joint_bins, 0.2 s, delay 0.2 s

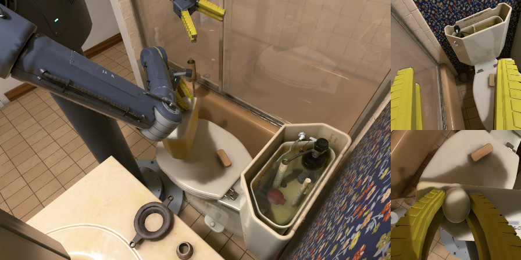R joints 41 -5 -105 95 61 -123 -22, 342 146 249, 43 -8 -90, -16 -99 1, 33. L joints 26 77 -62 139 8 -28 -125, 448 240 535, 68 -59 -43, -71 -67 -21, 110. Camera 486 -601 978, -10 63 -77, 100 7 -7

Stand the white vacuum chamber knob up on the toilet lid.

125 126 123 116 119 142 123 0 128 128 128 128 128 128 128 255
